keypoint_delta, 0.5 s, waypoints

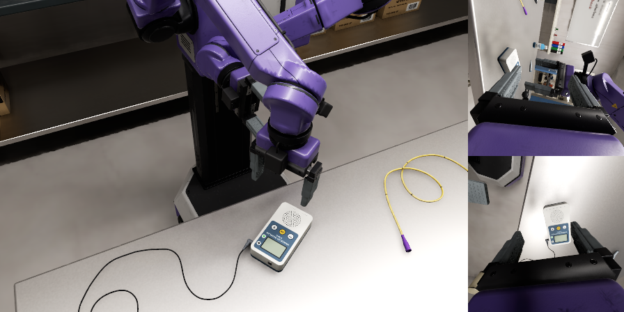R 84 573 456, -1 100 0, 82 0 -58, 94. L 70 526 566, 52 16 -84, 7 -99 -15, 94. Camera 691, -1 74 68, 100 1 0

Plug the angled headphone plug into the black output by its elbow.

done
